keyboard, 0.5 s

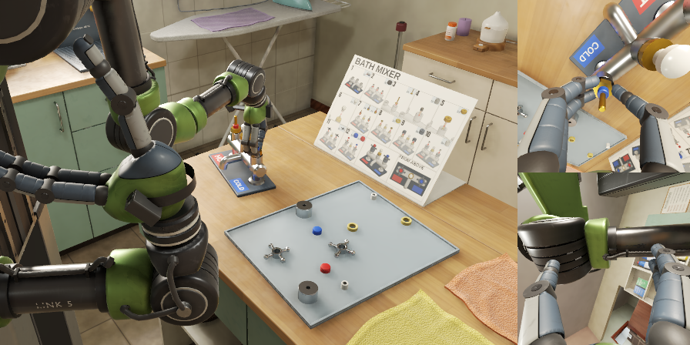R -192 202 422, -72 -69 -5, -69 72 -6, 126, tips 0 -75 146, 12 74 147, -12 74 147. L -8 695 1233, -1 100 -2, 39 3 92, 17, tips 0 19 145, 12 -14 146, -12 -17 147. Base. Camera 1666, 0 53 85, 100 0 0

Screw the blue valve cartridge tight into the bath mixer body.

R> s1 L> q37 z12 thumb 0 18 5 index 0 -12 2 middle 0 -16 4
